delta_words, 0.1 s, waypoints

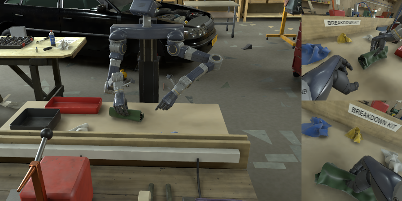R -162 873 1668, 30 95 3, -17 9 -98, 7, tips 15 26 125, 20 52 126, 3 46 125, -12 49 120, -27 50 109. L 40 852 1712, -60 77 23, 36 1 93, 25, tips 15 -19 124, 15 -75 125, 6 -44 74, -10 -40 66, -21 -39 59. Base. Camera 1744, 0 43 90, 100 1 0

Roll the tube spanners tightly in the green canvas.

R right 0 tipaway 0 close 7t502524493i500485494m501496498r500500501l500500500 L up 1 tipright 1 close 1t500500500i500500500m500499500r500500499l499500500 B500500500
